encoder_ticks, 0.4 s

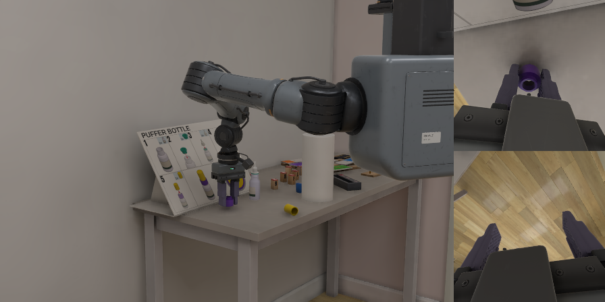R joints -24 145 22 83 -83 50 109, 482 -437 360, 0 0 -100, 0 -100 0, 94. L joints 102 36 -120 85 -68 11 149, 550 275 27, 0 0 -100, 19 -98 0, 32. Torso joints 467. Base. Camera -1174 918 510, 92 -34 -17, -35 -94 0
1776,3702,2303,2987,1103,2620,3290,94,3207,2463,682,3018,1276,2173,3747,32,467,0,0,2048

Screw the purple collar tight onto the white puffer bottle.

1776,3702,2304,2988,1103,2619,3291,94,3267,2374,707,2944,1206,2255,3788,28,468,0,0,2048
